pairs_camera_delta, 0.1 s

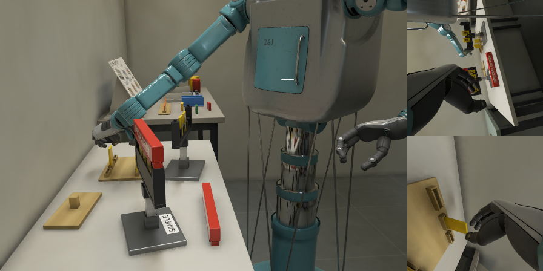R -332 27 1276, -5 44 90, -100 4 -7, 18, tips 15 30 125, 21 63 125, 4 64 125. L 341 57 818, -63 70 -35, 71 33 -61, 33, tips 15 -23 124, 21 -71 125, 4 -71 125. Base. Camera 1216, -1 -97 -26

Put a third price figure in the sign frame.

R: position x=+0 y=+16 z=+4 rotation rx=-0.3 ry=-0.1 rz=+0.4 grip=+1 thumb thumb_x=+0 thumb_y=-1 thumb_z=+0 middle middle_x=+0 middle_y=+0 middle_z=+0 | L: position x=+0 y=+0 z=+0 grip=+1 thumb thumb_x=+0 thumb_y=+0 thumb_z=+0 index index_x=+0 index_y=+0 index_z=+0 middle middle_x=+0 middle_y=+0 middle_z=+0 | base forward=+0 left=+0 turn_left=+0.0
